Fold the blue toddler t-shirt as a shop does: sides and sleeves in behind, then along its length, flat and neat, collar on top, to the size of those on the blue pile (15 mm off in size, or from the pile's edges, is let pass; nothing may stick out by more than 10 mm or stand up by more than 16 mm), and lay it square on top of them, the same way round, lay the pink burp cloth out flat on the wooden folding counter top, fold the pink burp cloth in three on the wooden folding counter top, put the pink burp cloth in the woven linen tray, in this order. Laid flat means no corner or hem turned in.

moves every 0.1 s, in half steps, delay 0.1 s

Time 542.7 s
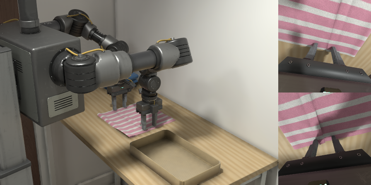C523 R511711637500600500579500561046e534609591 L475711685500600500421500439046e426609703

R507500505 L507500505
R505498503
L502500501
hold
hold
hold
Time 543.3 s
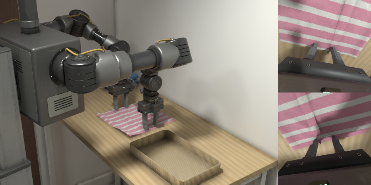C523 R512711638500600500579500561046e533609591 L476711686500600500421500439046e427610702

R502498501 L500490500
R503496502 L500480500
R505492503 L500470500
R505492503 L500468500
R507492505 L500470500e498472503
R507492505 L500474500
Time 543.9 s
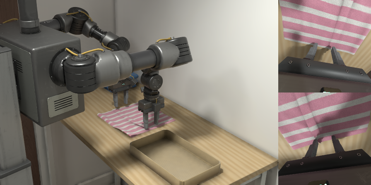C523 R513709639500600500579500561046e533608591 L476706686500600500421500439046e426606703

R508494506 L500484500
R510496507
R512496511
R514498512
R515500510
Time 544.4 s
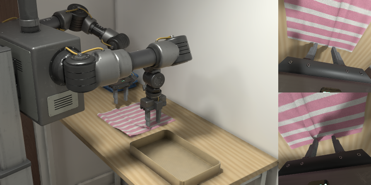C523 R515708641500600500579500561046e533607592 L476702686500600500421500439046e426603703

R516502512
R518504513
R520504514
R516504512
R512504511
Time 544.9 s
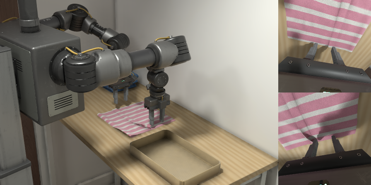C523 R519709644500600500579500561046e532608593 L476702686500600500421500439046e426603703

hold
hold
hold
R492488494501498498509 L498500496500500500516
R483476490501498498519 L495502494500500500531
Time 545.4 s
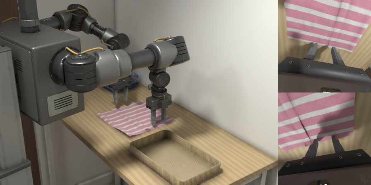C523 R521709645500600500579500561046e531608594 L476702686500600500421500439046e426603703

R474472484 L493502490
R467476481500500500516 L489502487500500500536
R465486480 L489504487
R465496477499500502515 L489506487499500502515
R463504476 L489506487
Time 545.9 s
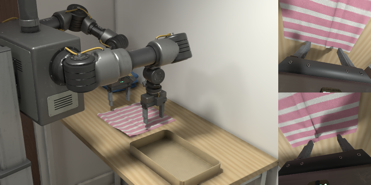C523 R514704642501600501579499561079e533605592 L474703684500600500421500439089e425603703

R463506476499500502507 L489506487500500500503
R468508480 L491506489500500500500
R474508484499500502500 L494508491
R483512490 L495510494
R492516494 L496514495
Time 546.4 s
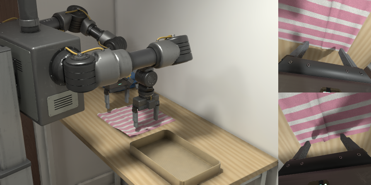C523 R506705636500600500579500561100e534606591 L472705681500600499421499439100e425605704

R495518497 L495518497
R497518498 L498522496
R497518498e497506505 L497520498
R498514499 L498516499
R498508499 L498510499
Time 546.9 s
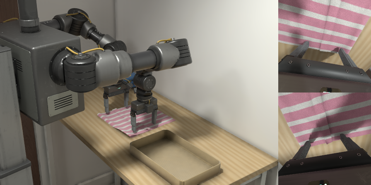C523 R505710635499600500579501561100e533609591 L471710680499600499421499439100e425608703

hold
hold
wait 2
R500502500 L500502500
L500504500
R500504500 L500504500
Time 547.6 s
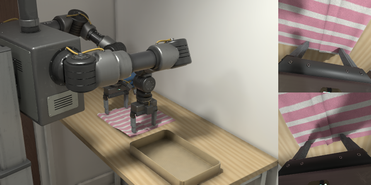C523 R504711635499600500579501561100e533610592 L471711680500600499421499439100e425609703

R500504500 L500504500
L500504500
R500502500 L500504500
R500504500 L500504500
R498504499 L497504498
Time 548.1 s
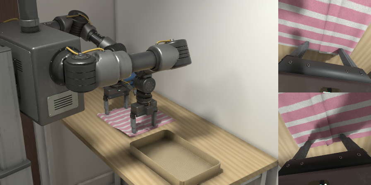C523 R504712635499600500579501561100e533610592 L471712680500600499421499439100e425610703

R493502495 L493504495
R489500492 L489504492
R485502490 L484504488
R482502487 L480504486
R480502486 L479504485
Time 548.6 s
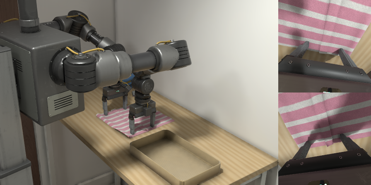C523 R502712634499600500579501561100e533611592 L469712678500600500421499439100e425611704

R479502485 L477504484
R479502485 L477504484
R479502485 L476504485
R479502485 L478504487
R482502487 L481504489
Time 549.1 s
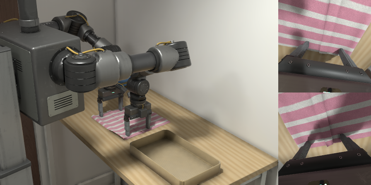C523 R497712630499600500579501561100e533612592 L464712675500600500421499439100e423611705

R485504490 L484504488
R490504493 L489504492
hold
hold
hold
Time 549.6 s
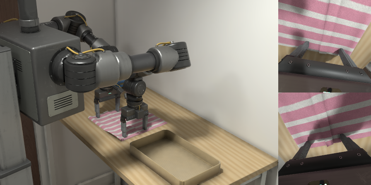C523 R494712628499600500579501561100e533613592 L461712673500600500421499439100e421612706

R497502498 L497504498
R492504494 L492504494
R487504491 L487504491
R482502487 L482504487
R479502485 L478504487
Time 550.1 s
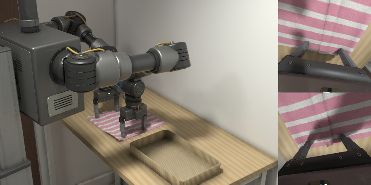C523 R493712627499600500579501561100e533613592 L460712671500600500421499439100e421612706

R476504485 L474504484
R474504484 L473504483
R472504480 L472504480
R469502478 L471504479
R467502477 L471504479
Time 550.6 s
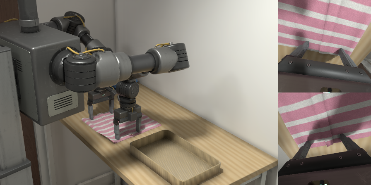C523 R487712622499600500579501561100e532614593 L454712667500600500421499439100e420613707

R467504477 L469504478
R469502478 L467504477
R467502477 L467504477
R467504477 L468504480
R469502478 L468504480
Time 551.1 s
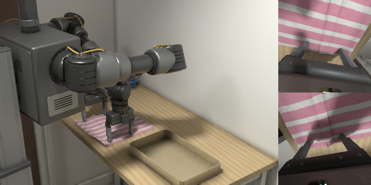C523 R479712616499600500579501561100e529616596 L446712662500600500421499439100e419614708

R471502479 L471504479
R471502479 L471504479
R472502480 L472504480
R476502483 L476504483
R477502484 L479504485
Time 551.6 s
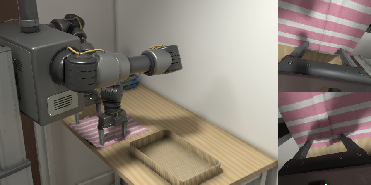C523 R471712611499600500579501561100e526618599 L439712657500600500421499439100e419616707

R480502486 L480504486
R484502488 L484504488
R489504492 L487504491
hold
hold
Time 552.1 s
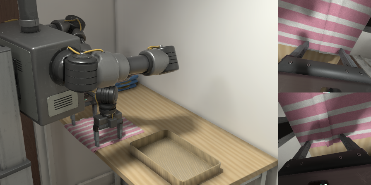C523 R468712608499600500579501561100e523620602 L436712654500600500421499439100e420617707

hold
hold
hold
R500490503501502498500e492476511 L500490503501502498500
R502478504504504498500e484452518 L502478504501504496500
R505468506505504496500 L504468505502504494500
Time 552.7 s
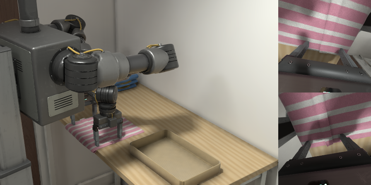C523 R468711609500600500579500561100e523618603 L436711654500600500420500440100e420616707

R505464506506504495500 L504466508502504494500
R509466511509504494500 L511466513503504490500
R516472519512500494497 L516472519502502487497
R525476527515498493500 L522476528502502484500
R530476534515498493500 L525476537502502484500
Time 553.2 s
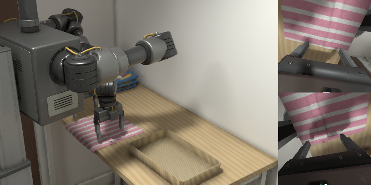C523 R470703612505600508580491559098e521607605 L438703658509600502419508442100e417609709

R535476537513500492500 L529476542503502482497
R540476541514500490496 L532478545503502482496
R540478543516498492500 L534478549502502484500
R542480544516498492496 L535480551503500485496
R540482543515498493500e516482482 L534482549504500483500e453492518
